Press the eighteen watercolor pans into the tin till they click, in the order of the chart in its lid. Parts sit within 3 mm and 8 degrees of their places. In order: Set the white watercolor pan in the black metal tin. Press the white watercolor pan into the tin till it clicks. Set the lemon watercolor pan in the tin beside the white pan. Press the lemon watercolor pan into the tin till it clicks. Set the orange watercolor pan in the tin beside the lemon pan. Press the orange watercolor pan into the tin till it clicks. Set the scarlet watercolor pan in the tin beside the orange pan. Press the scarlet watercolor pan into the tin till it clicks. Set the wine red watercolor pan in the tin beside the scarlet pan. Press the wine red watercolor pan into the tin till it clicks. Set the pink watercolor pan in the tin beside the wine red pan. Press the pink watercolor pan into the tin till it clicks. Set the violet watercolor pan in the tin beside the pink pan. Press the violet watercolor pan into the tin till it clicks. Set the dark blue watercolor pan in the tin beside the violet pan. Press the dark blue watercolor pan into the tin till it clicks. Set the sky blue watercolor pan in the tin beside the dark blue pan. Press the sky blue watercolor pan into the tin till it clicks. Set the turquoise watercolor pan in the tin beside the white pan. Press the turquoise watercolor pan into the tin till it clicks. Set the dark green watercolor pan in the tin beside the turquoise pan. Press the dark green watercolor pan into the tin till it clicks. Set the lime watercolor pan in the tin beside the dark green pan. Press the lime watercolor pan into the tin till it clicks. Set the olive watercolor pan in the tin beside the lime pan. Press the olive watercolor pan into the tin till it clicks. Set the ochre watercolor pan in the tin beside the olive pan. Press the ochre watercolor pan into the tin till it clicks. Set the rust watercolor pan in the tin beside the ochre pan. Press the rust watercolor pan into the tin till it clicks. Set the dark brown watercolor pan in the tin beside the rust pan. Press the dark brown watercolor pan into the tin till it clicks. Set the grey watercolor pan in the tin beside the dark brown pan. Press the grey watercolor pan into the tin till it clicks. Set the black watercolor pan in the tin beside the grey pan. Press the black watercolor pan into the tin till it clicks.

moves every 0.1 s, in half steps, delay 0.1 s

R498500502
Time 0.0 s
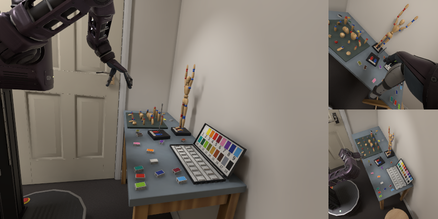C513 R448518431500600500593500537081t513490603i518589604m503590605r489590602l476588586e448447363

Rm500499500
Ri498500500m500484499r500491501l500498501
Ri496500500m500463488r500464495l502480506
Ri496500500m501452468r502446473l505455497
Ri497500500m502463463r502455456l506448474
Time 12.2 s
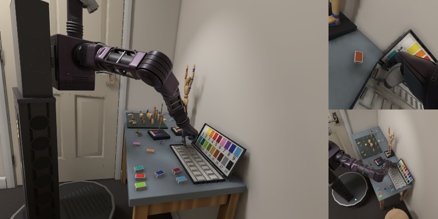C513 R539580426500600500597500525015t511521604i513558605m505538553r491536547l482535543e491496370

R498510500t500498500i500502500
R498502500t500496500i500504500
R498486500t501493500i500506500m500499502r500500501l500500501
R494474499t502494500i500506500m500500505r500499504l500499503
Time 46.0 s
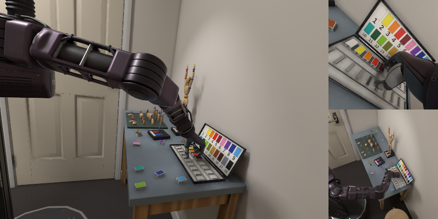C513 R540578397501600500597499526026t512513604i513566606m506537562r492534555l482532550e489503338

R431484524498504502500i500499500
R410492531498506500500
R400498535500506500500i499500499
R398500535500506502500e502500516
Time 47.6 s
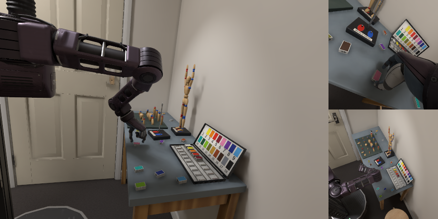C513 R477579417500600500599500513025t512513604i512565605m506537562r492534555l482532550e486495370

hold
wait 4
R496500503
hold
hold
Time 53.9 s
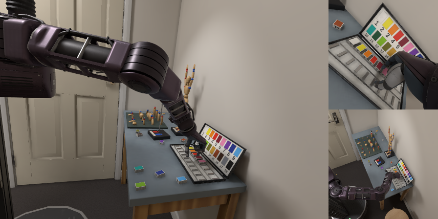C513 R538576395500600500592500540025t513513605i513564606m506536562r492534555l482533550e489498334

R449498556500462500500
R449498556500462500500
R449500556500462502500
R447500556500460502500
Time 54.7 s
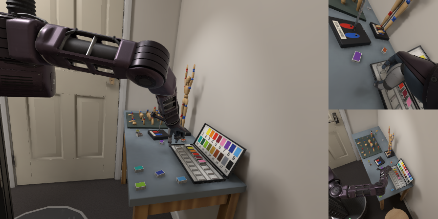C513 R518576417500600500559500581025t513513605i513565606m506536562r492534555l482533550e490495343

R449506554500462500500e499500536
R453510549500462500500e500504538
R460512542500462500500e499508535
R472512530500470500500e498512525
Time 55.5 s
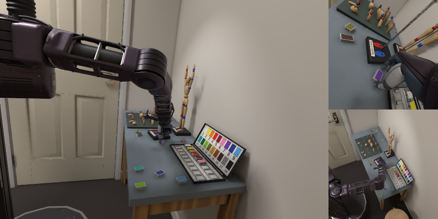C513 R505579431500600500523500597025t513513605i513565606m506536562r492534555l482533550e489498354

hold
hold
R498500500
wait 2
R498508498t500505500i500494500
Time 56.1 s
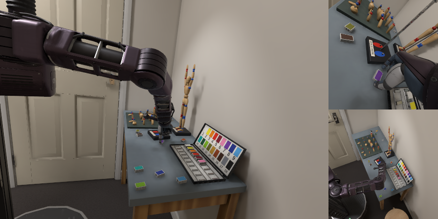C513 R506579431500600500523500597025t513513605i513565606m506536562r492534555l482533550e489497354

R498518498e497520494
R498518498t500505500i500494500e497524492
R500510500t500504500i500493500e497520490
R498504500t500504500i500493500e499510496
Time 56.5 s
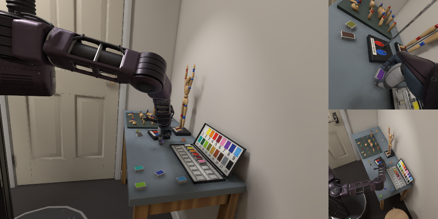C513 R506582430500600500523500597018t513517605i513560606m506536562r492534555l482533550e489500354

R498498500t500501500i500497499
R498484500t500506499i501494498m500500499
R500470498500502500500t501511498i502490497m500500497r500500497l500500498
R509462491500514500500t501513497i502488497l501500498
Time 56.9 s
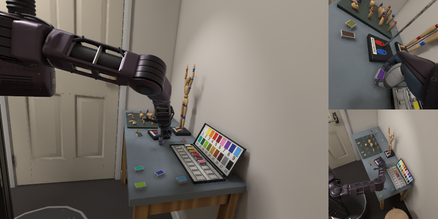C513 R506581430500600500523500597017t513517605i513557606m506536562r492534555l482533550e489501353

R519468477500528500500m500500497
R539480460500538500500t501513497i501487497m500500497r500500498l501501498
R553492444500540500500r500500498
R561498435500538500500i501487496m500500497r500500498l500500498
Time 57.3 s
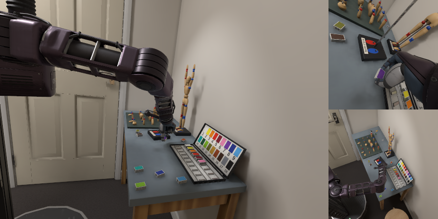C513 R510575426500600500538500592015t513519604i513557606m506537558r492534552l483533548e489498348

R561500435500538498500e496502456
R563498434500538498500m500500497r500500498l500500498e497498464
R561498435500538500500
R561500435500538500500
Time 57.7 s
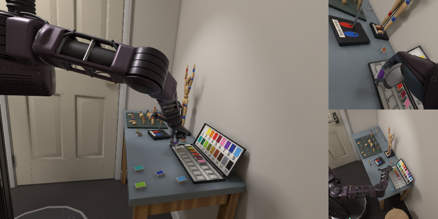C513 R523575413500600500561500579015t513519604i513556605m506537555r492534550l482533546e489499339

R561498435500538500500m500501499r500501498l500501498
R561498435500538498500
R561498435500538498500
R561498435500538500500e499498492
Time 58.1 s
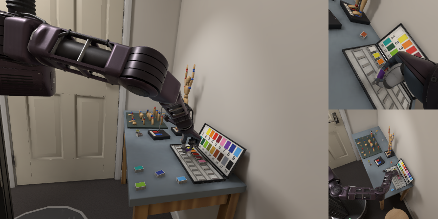C513 R536575400500600500580500560016t513519604i512556605m506537553r492535548l482534543e488500334

R558500439500538500500e500500498
R547502451498538498500m500500499r499501499l500501500
R533510465498536498500
R519516479500522498500
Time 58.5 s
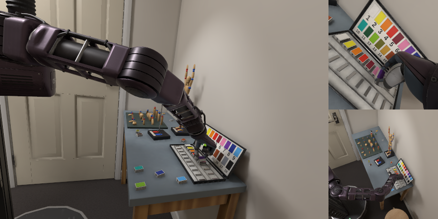C513 R548576388500600500593500537016t513519604i512556605m506538553r492535547l482535543e488501333

R508520489500510500500
R501512496
hold
hold
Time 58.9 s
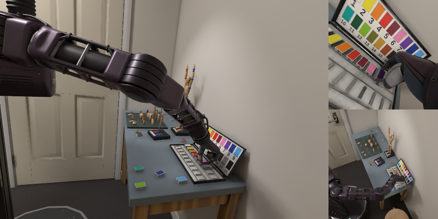C513 R551579385500600500596501527016t513519604i512556605m506538552r491536547l482535543e488503334

hold
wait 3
R501506504500498500500t500506499i501494499
R501514506500496498500t499500500i500499500
Rt500498500i500502500
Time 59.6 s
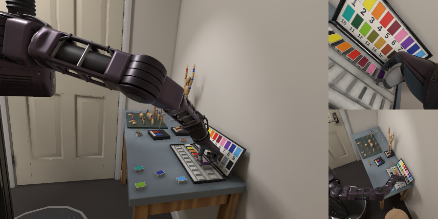C513 R551580385500600500596500528016t513518605i512557605m506538552r491536547l482535543e488504335

R498500500500498500500t500496500i500504500
R498486498t500494500i500509500m500499502r500500501l500500501
R494474499m500499506r501497503l501498504
R475476494t500498500i500505500m500499507r500499505l500499503
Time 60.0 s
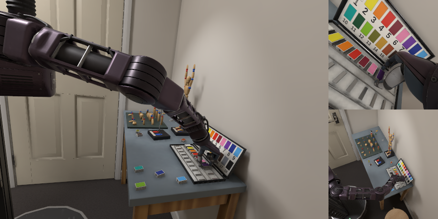C513 R551580385500600500596500529024t513514605i512563606m506537553r491535547l481535543e488504335

R456488488i500501500m500500507r500499503l501498505
R462500489r500500502
R479508495t500501500m500500503r500500502
R490524497
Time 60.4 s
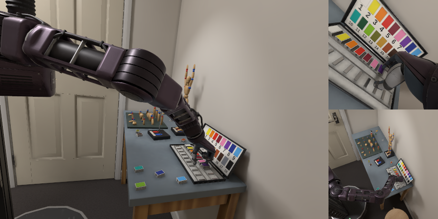C513 R545578384500600500596500529026t513513605i512566606m506536561r492534552l482533548e487502329

R492536497r500500502l500500501e499514508
R489548495r500500502l500500501
R491550495
R497520496i502498501r500500502
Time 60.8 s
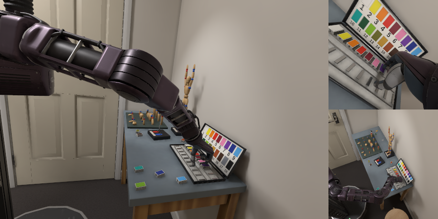C513 R544579384504600502596496529026t513513605i511567605m506536562r492534554l482533550e487503329

R500488498i502497501
R489478494495494509500i502495501
R468474488499490504500
R436482479498486502500i500499500
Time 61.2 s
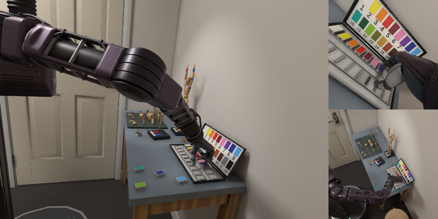C513 R543577383500600500595500531025t513513605i513565606m506536562r492534555l482533550e487501327

R417490472500482500500i499501500e478484434
R410498467500482500500
R408500465500482502500
R408500465500482502500
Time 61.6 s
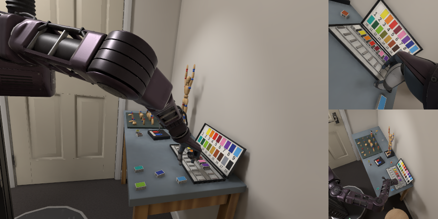C513 R528575376501600500591499542025t513513605i512565606m506536562r492534555l482533550e483498314

R410502467500480500500
R417508468500480500500
R430516474500482502500
R449518481498486502500
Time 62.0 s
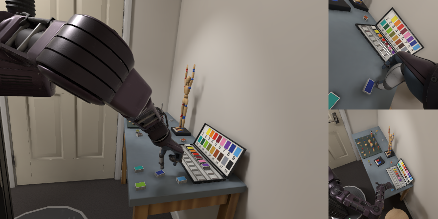C513 R511576369501600500585499553025t513513605i512565606m506536562r492534555l482533550e475499301

R468516490498490500500
R485510496
hold
R498500500
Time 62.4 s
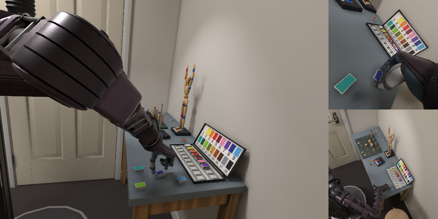C513 R505579367501600499581500558025t513513605i512565606m506536562r492534555l482533550e472500298

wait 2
R500510500t500505500i500493500
R500518500
R498518500t500505500i500493500
R498510502t500505500i500493500
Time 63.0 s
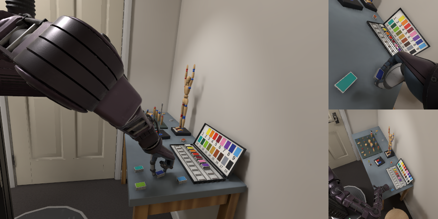C513 R505581367500600499581500558018t513517605i512559606m506536562r492534555l482533550e473500298

R498504502i501493500
R500498502t500503499i501494498
R498484500t501508498i502491497m500500498r500500498l500500499
R502470502500502500500t501513497i502487496m500500497l501500498e497482492
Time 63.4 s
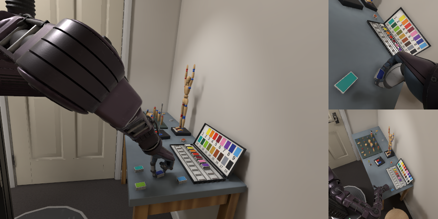C513 R505582367500600499581500558017t512517605i513556606m506536562r492534555l482533550e473501299

R519464505500508500500i501489497r500500497e504480501
R542470510500514500500t501514497i501488497m500500497l501500498
R576482519500518500500m500500497r500500498l501500498
R603492526500520500500r500500498
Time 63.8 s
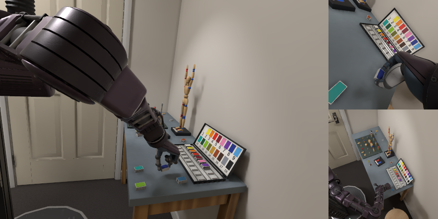C513 R511576368500600500585500553015t513518604i512556605m506536558r492534553l483533548e474498299

R619496529500520500500
R619498527500520500500t501513497m500500497r500500498l500500498e543498577
R621498529500520498500e543498589
R617498527500520498500
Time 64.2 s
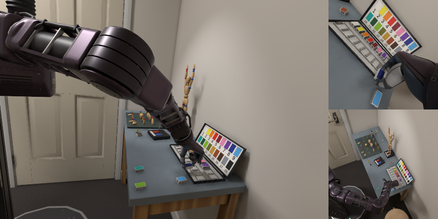C513 R534575374499600500591501541015t513519604i512556605m506536555r492533551l483533546e481498312

R594502523500520498500m500501498r500501498l500501498
R565508515500520498500
R536518509
R517520504500506498500
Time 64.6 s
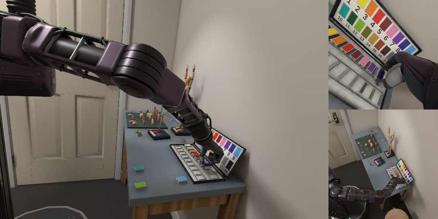C513 R551577378499600500596501528016t513519604i512556605m506537553r492534549l482534544e487500328

R506516501r500501499l500501499
hold
hold
hold
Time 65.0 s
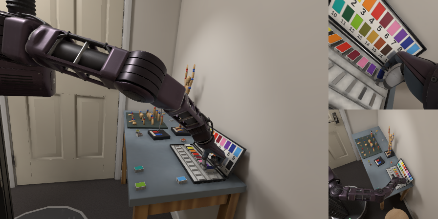C513 R553579379500600500596500527016t513519604i512556605m506537553r492535548l482535543e487502332

Rr499501499
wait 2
R498504500t501506499i501494499
R498510500t500501500i500499500r501499500
R498508500t500498500i500502500
R498500500t500496500i500504500
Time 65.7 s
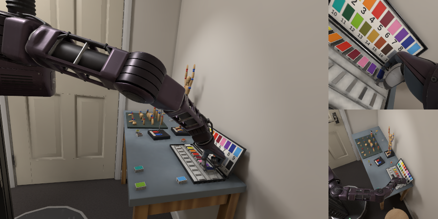C513 R553581379500600500596500527017t513518604i512557606m506537553r491536547l482535543e487503332

R496486501t500493500i500509500m500499502r500500501l500500501
R492476499i500508499m500500505r500499505l500499503
R473476494t500498500i500505499m500499506r499499504l501498504
R456488490i500501500m499499506l500498505
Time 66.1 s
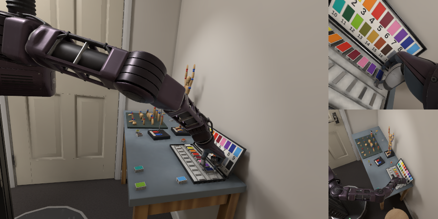C513 R553579378500600500596500527026t513512604i512565606m506537555r492535548l482535543e487502331

R462500491m499500505r499501503l500499502
R479510497t500501500r500500503l500500501
R490524499r500501503l500500501e501504506
R492534499r500500502e501514510
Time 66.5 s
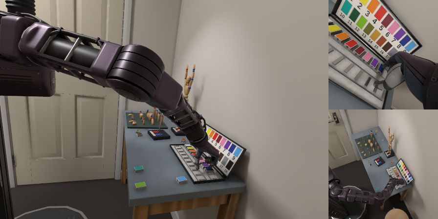C513 R546578377500600500596500527026t513513604i512566606m505536561r491534553l482533547e486501325

R490546497i501499500l500500501e499522510
R491548495i502498500l501500501
R496520499r500499501l501500501
R498488498i503496501
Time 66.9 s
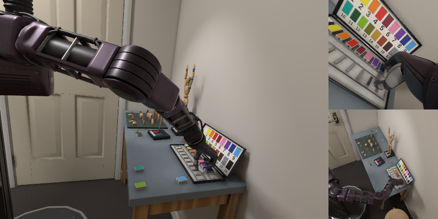C513 R546579377504600502596496527027t513513604i511568604m505537562r491534555l482533549e486502325

R487476492495496509500i502495501l500500501
R465474481499492504500i501496501
R434482463498490502500i499500500
R418492449500488502500
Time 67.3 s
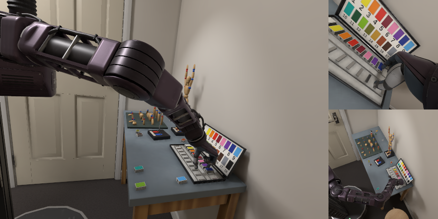C513 R543576375501600500596499529025t513513604i514564605m505537562r491534556l482533550e485499320

R418506447500488502500e463490425
R429516456500488500500
R447518471500490500500
R465516481500492502500
